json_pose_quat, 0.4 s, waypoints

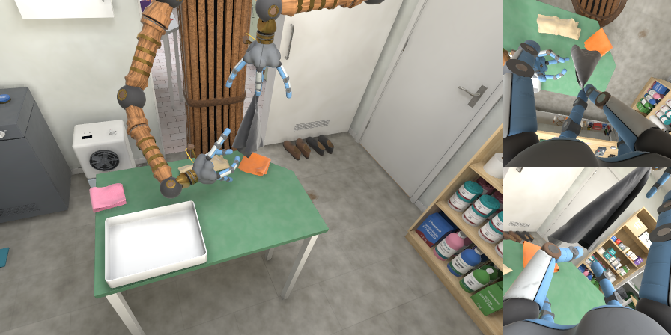R 573 -106 1046, -30 95 10, 95 30 0, 29, tips 0 -24 179, 146 0 158, 0 24 179, -146 0 158. L 517 3 1315, 0 0 -100, -87 50 0, 0, tips 0 6 182, 115 0 177, 0 -9 183, -115 0 177. Base. Camera 1398 -402 1860, -64 30 -70, 34 94 9
{"right": {"position": [0.573, -0.106, 1.046], "rotation": [0.598, -0.397, -0.543, -0.437], "gripper": 0.029, "thumb": [0.000, -0.024, 0.179], "index": [0.146, 0.000, 0.158], "middle": [0.000, 0.024, 0.179], "ring": [-0.146, 0.000, 0.158]}, "left": {"position": [0.517, 0.003, 1.315], "rotation": [0.000, 0.500, -0.866, -0.002], "gripper": 0.000, "thumb": [0.000, 0.006, 0.182], "index": [0.115, 0.000, 0.177], "middle": [0.000, -0.009, 0.183], "ring": [-0.115, 0.000, 0.177]}, "base": [0.000, 0.000, 0.000]}

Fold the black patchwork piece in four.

{"right": {"index": [0.146, 0.000, 0.157]}, "left": {"thumb": [0.000, -0.014, 0.170], "index": [0.115, 0.000, 0.178], "middle": [0.000, 0.023, 0.165]}}
